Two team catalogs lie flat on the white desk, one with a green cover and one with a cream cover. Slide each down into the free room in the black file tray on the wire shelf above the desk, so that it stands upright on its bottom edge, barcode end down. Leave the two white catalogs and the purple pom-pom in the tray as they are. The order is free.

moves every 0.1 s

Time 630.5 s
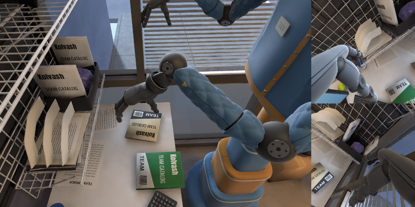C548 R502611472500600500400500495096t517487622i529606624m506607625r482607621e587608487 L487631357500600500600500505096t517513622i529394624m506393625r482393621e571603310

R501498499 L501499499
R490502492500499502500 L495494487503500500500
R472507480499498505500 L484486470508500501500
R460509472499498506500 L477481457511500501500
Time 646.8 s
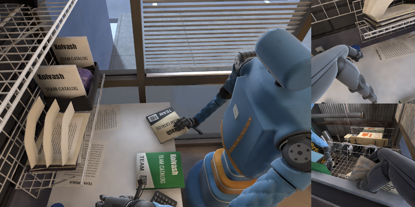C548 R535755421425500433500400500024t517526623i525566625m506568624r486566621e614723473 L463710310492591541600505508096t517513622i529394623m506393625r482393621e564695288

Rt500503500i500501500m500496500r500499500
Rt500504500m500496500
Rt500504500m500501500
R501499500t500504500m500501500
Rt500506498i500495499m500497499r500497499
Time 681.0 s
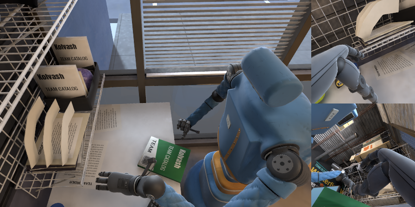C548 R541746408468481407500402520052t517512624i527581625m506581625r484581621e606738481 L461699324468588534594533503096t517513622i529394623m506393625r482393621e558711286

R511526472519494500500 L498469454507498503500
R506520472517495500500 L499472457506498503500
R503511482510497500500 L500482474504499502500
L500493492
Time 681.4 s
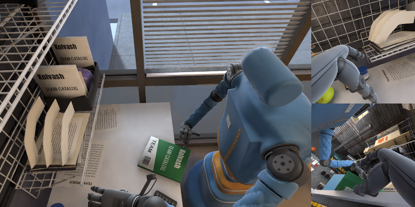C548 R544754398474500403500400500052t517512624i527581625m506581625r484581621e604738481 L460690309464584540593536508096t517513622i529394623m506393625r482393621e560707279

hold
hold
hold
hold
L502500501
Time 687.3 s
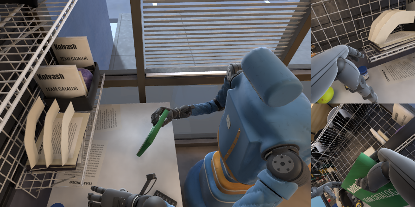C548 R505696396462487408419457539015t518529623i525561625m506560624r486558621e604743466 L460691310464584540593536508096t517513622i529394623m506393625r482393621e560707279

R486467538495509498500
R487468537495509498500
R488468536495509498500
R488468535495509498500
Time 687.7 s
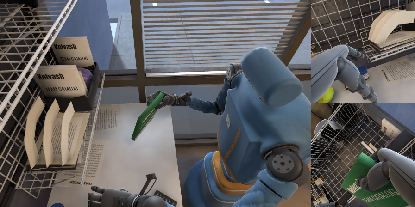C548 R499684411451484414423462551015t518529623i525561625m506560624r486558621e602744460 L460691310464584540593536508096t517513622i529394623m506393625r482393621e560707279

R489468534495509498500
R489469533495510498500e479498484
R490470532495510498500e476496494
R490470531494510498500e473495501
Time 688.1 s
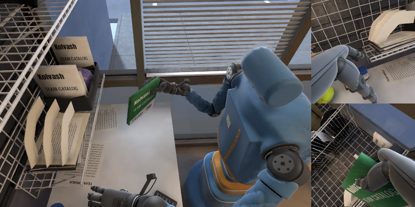C548 R492669428437480425430471566015t518529623i525561625m506560624r486559621e594743454 L460691310464584540593536508096t517513622i529394623m506393625r482393621e560707279

R490470530494510498500t502537483i498476490m500491496e470493505
R490470528494511498500e469491505
R490470527494511497500e467489505
R490470526494511497500e466487507
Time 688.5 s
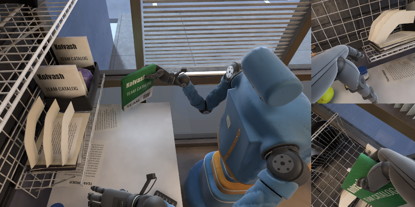C548 R486657441425478438441481578015t517529623i525561625m506561624r486559621e580740457 L460691310464584540593536508096t517513622i529394623m506393625r482393621e560707279

R490471525494511498500e466485509
R490472523494511498500e466482510
R489472522494511498500e465479510
R488471521493511498500e465477506
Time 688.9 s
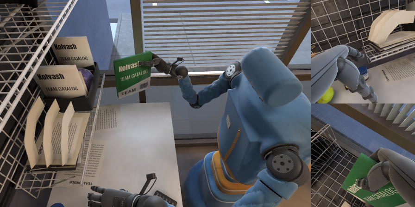C548 R481645451415476453454490588015t516529623i525561625m506561624r486560621e565732462 L460691310464584540593536508096t517513622i529394623m506393625r482393621e560707279

R487472519493511498500e467474505
R485472517494511498500e468474498
R484473516494510498500e469474492
R482474512495509498500e471472498
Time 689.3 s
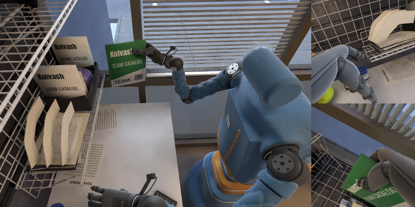C548 R473634459408476469468501595015t516529623i525561625m506561624r486561621e551720462 L460691310464584540593536508096t517513622i529394623m506393625r482393621e560707279

R480474510495509499500e474470501
R478474510495509499500e476471494
R475475507495507500500e478470496
R470477502496505501500e480469501
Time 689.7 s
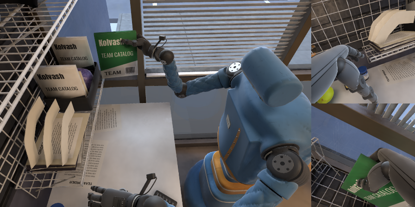C548 R461624463404476482480508598016t515529623i525561625m506561624r486561621e540707461 L460691310464584540593536508096t517513622i529394623m506393625r482393621e560707279

R466478501497504501500e482469496
R461479497498502502500e483470492
R457480492e485467498
R455486492500500503500e488469497
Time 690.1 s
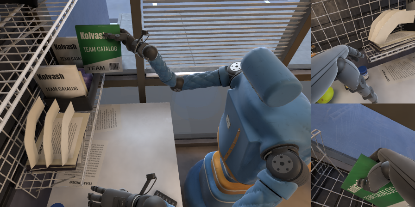C548 R442616461404474486483509598015t515529623i525561625m506561624r486561621e533693460 L460691310464584540593536508096t517513622i529394623m506393625r482393621e560707279

R455491492499500504500e490469495
R456497491499500504500e491470493
R460499492499500503500e492472488
R476500494500499502500t506537484
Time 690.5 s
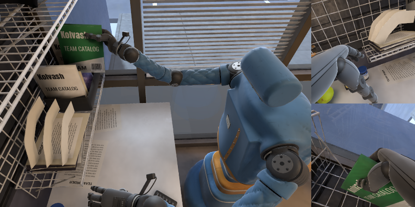C548 R423615458405470487483510598015t515529623i525560625m506561624r486562621e528679457 L460691310464584540593536508096t517513622i529394623m506393625r482393621e560707279

R494499497
hold
hold
hold
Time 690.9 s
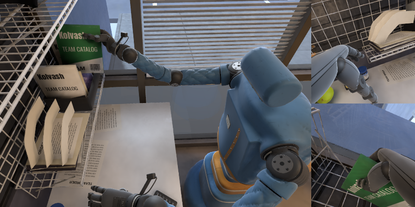C548 R423615457406470486483509598016t515529623i525560625m506561624r486561621e528678456 L460691310464584540593536508096t517513622i529394623m506393625r482393621e560707279

hold
R502498500499500501500
hold
R502498500t507537484r500493497
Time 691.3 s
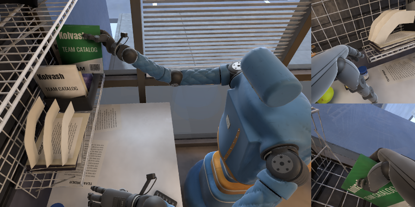C548 R423615457406470486482510598016t515529623i525560625m506561624r486561621e528679456 L460691310464584540593536508096t517513622i529394623m506393625r482393621e560707279

hold
hold
R502498501t506537483r500495498
R503497501
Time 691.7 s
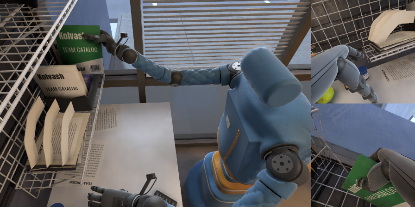C548 R423616457406470486482510598016t516529623i525561625m506561624r486561620e528679456 L460691310464584540593536508096t517513622i529394623m506393625r482393621e560707279

L502497500
Re498499498 Le496501501
Re496501498 Le494504500
R501497500e495502498 Le492506500
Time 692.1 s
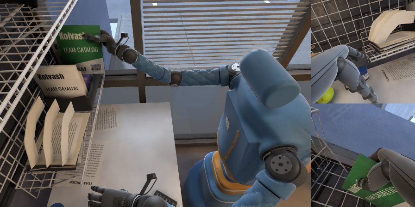C548 R423616457406470486483510598016t516529623i525561625m506561624r486561620e527680456 L460690310464584540593536508096t517513622i529394623m506393625r482393621e559708279

Re494502498 Le492506500
R503496500e494504498 Le491506499
Re493505497 Le490507499
Re492505497 L502497501e488509499
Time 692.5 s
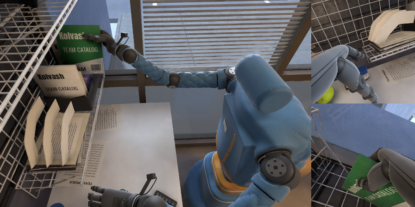C548 R423615457406470486483510598016t516529623i525561625m506561624r486561620e525682455 L460690310464584540593536508096t517513622i529394623m506393625r482393621e556711278

R502496500e491505497 Le487509499
Re491506497 Le486510499
R503495501e491506497 Le486510499
R503496501r500496499e491506498 Le486510500
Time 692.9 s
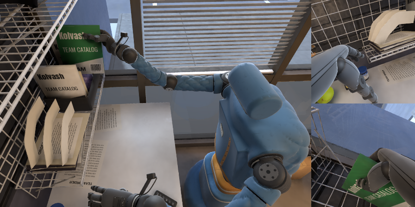C548 R423615457406470486482510598016t516529623i525561625m506561624r486561620e521686455 L460690310464584540593536508096t517513622i529394623m506393625r482393621e550716277

Re491506497 Le486509500
Re491506497 Le486509500
Re491506497 Le486509500
Re492506497 Le486509500
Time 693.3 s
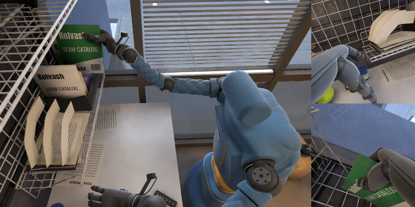C548 R423615457406470486482510598016t516529623i525561625m506561624r486561621e517689454 L460690310464584540593536508096t517513622i529394623m506393625r482393621e545720276

Re492505497 Le486508500
Re492505497 Le486508500
R502498500e492506497 Le486508500
Re492506497 L501499500e486508500
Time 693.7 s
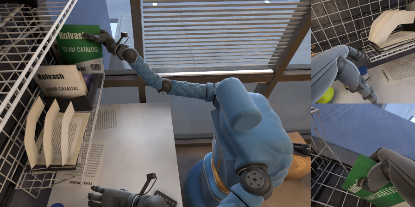C548 R423615457406470486482510598016t516529623i525561625m506561624r486561621e514691453 L460690310464584540593536508096t517513622i529394623m506393625r482393621e539723275

Re492505497 Le485508501
R503498501e493504497 Le486507501
R502498501e495504497 Le489506501
Re496502497 Le492505501
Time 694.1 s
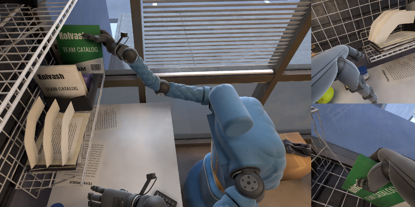C548 R423615457406470486482510598016t516529623i525561625m506561624r486561621e511694452 L460690310464584540593536508096t517513622i529394623m506393625r482393621e533726275

R502498500e497502497 L502499500e494504501
Re498503498 L501500500e495504502
Le497503502
hold
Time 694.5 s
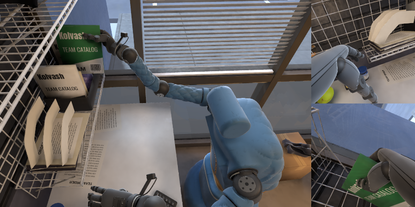C548 R423615457406470486482510598016t516529623i525561625m506561624r486561621e510694452 L460690310464584540593536508096t517513622i529394623m506393625r482393621e531727275

hold
hold
hold
hold
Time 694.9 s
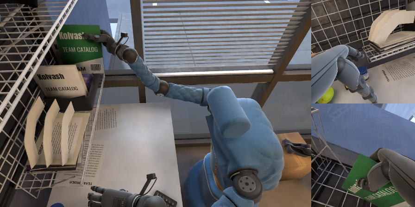C548 R423615457406470486482510598016t516529623i525561625m506561624r486561621e510694452 L460690310464584540593536508096t517513622i529394623m506393625r482393621e531727275

R486505496497501504500
R470511492495502506500
R466510489496502506500
R473503490498501506500
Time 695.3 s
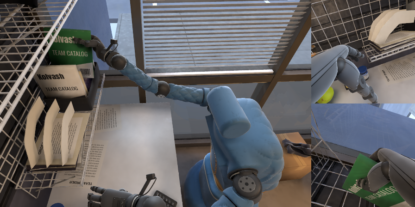C548 R410619454408463490484513598016t516529623i525561625m506561624r486561621e511691447 L459691310464584540593536508096t517513622i529394623m506393625r482393621e531727275

R481504490
R486510491
R489519491500501498500
R492527490500502495500 L501499501
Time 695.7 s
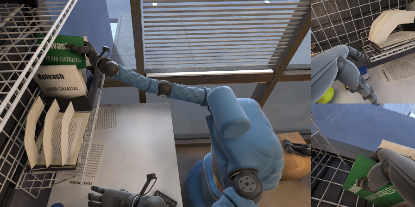C548 R403626449407464491485513598016t516529623i525561625m506561624r486561621e513684441 L460691310464584540593536508096t517513622i529394623m506393625r482393621e531727275

R493534491500503493500t508537483
R492538492501503492500
R493537494501503493500
R494533496501502494500
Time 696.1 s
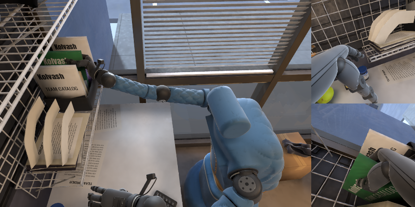C548 R398643446403475495491513599016t517529623i525561625m506561624r486561621e511691438 L460691310464584540593536508096t517513622i529394623m506393625r482393621e531727275

R497525498500501495500
R499517499500501497500
R502511500500500499500
R504506500
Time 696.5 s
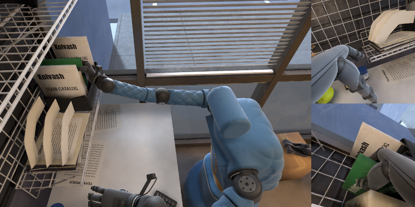C548 R396651445402479495492513599016t517529623i525561625m506561624r486561621e510695438 L460691310464584540593536508096t517513622i529394623m506393625r482393621e531727275

hold
hold
hold
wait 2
R506498502
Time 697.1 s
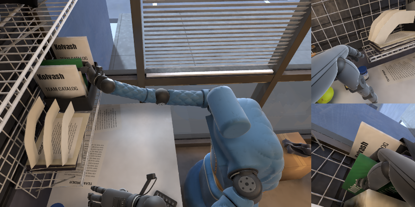C548 R396651445402479495492513599016t517529623i525561625m506561624r486561621e510697438 L460691310464584540593536508096t517513622i529394623m506393625r482393621e531727275

R506498503
hold
hold
hold
R504499501500500500500t503520494i499487495m500495498r500498499
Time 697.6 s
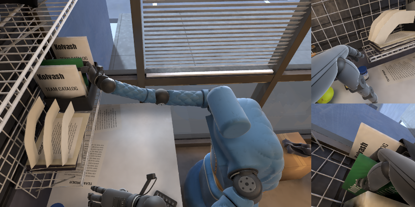C548 R397651445402479495492513599016t517529623i525561625m506561624r486561621e510698439 L460691310464584540593536508096t517513622i529394623m506393625r482393621e531727275

Rt499500500i500499500m500499500r500499500
Rt500499500i500501500m500501500r500501500
Rt500499500i500502500m500502500r500502500
Rt501499500i500502500m500503500r500503500
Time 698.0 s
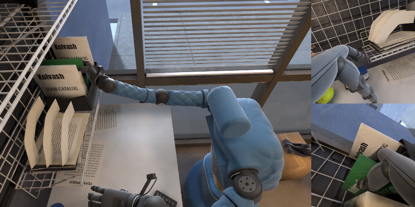C548 R397651445402479495492513599020t516526624i525563625m506563624r486562621e509699439 L460691310464584540593536508096t517513622i529394623m506393625r482393621e531727275

Ri500503500m500503500r500503500
Rt501496499i501507499m500505500r500505500
Rt500498500i501505499
Rt499500500
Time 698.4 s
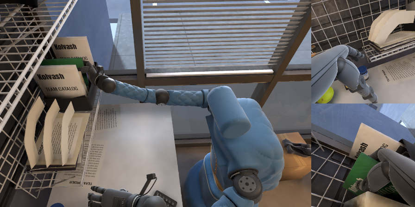C548 R397651445402479495492513599028t517523623i525569625m506568625r486567621e509698439 L460691310464584540593536508096t517513622i529394623m506393625r482393621e531727275

Rt500502500i500499500
R509499501i500499500
R519499501t500501500
R526499501e497528511
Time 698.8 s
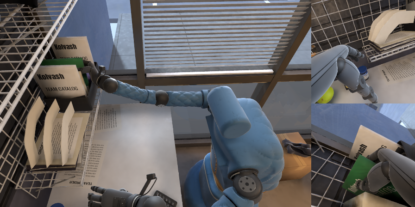C548 R401651445402480495492513599027t517525623i525568625m506568625r486568621e509704440 L460691310464584540593536508096t517513622i529394623m506393625r482393621e531727275

R527499498e498524509
R525499495
R521499494
R519498495
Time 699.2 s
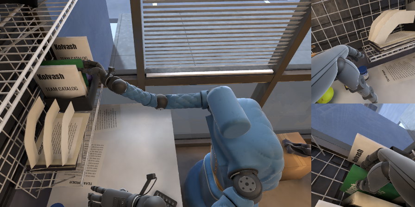C548 R411652443402480495492513599027t517525624i525568625m506568625r486568621e509714443 L460691310464584540593536508096t517513622i529394623m506393625r482393621e531727275

R518498496
R521498497
R528499500e501513510
R537498503t500495500i500505500m500505500r500505500e501511523
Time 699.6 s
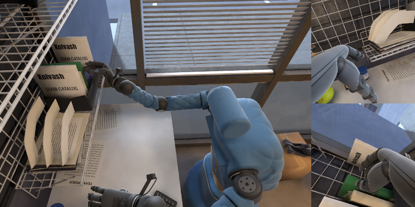C548 R421651442402480495492513599027t517525624i525568625m506568625r486568621e509719445 L460691310464584540593536508096t517513622i529394623m506393625r482393621e531727275

R546498503t500490500i501510500m500510500r499511500e502508531
R549499502t500488500i501511500m500511500r499512500e503508527
R547499502e503510516
R538499502e502508508
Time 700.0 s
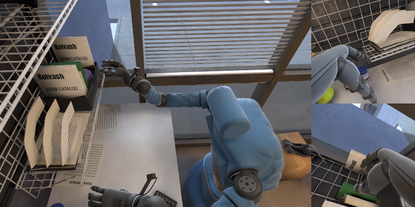C548 R441651443402479495492513599049t517514624i527579625m506580625r484580621e510724456 L460691310464584540593536508096t517513622i529394623m506393625r482393621e531728275

R520499502
Ri500501500
hold
hold
